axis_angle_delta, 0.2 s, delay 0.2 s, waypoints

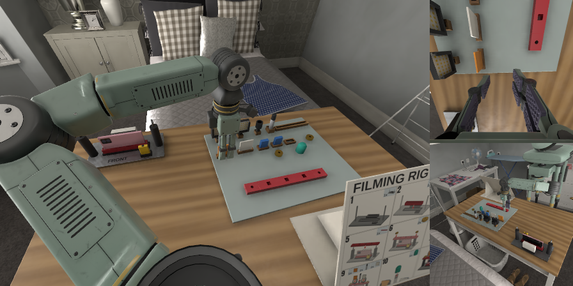R 597 -119 127, 1 0 -100, -100 -2 -1, 44. Base. Head -12 46. Camera 235 -16 532, 68 -14 -72, -20 -98 0

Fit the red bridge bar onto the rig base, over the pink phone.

position: -4.0 -9.4 -2.0; rotation: -0.22 -0.74 0.63 0.5
base: 0.0 0.0 0.0
head: -0.5 -0.1
